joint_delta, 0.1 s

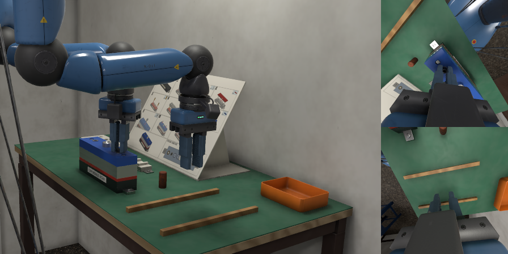R joints 12 -7 103 0 -96 -102, 387 -280 111, 0 0 -100, 100 0 0, 23. L joints -50 2 92 0 -95 -90, 318 -67 105, 0 1 -100, -65 76 1, 12. Torso joints 796. Base. Camera -248 -1121 415, 59 78 -21, 81 -59 4

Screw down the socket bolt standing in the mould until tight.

R502500500501500499500 L498502498503503207489 B500500500
